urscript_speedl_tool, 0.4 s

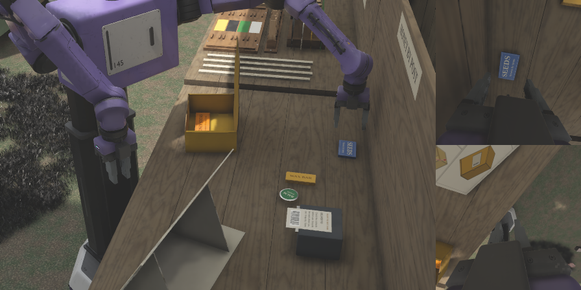R -252 848 1103, 0 100 0, -78 0 -63, 27. L 423 906 1446, 5 100 -1, -97 5 24, 74. Base. Camera 1011, 0 56 83, 100 0 0

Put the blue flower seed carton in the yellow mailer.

speedl(in_tool([0.000, 0.000, 0.000, 0.00, 0.00, 0.00]), a=5) # right
rq_move(183) # right
speedl(in_tool([-0.004, -0.003, 0.128, 0.02, 0.01, -0.04]), a=5) # left
rq_move(54) # left
set_base([0.000, 0.000, 0.000])
